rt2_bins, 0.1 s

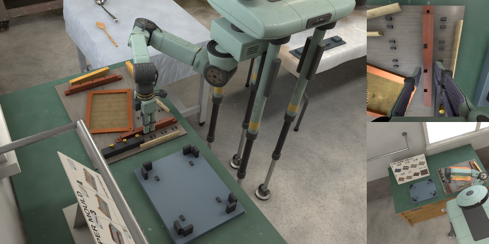R 582 37 52, 0 0 -100, 0 100 0, 31. Base. Camera 963 899 990, -38 -60 -70, -86 50 4

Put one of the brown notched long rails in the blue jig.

0 128 128 126 128 128 128 189 128 128 128
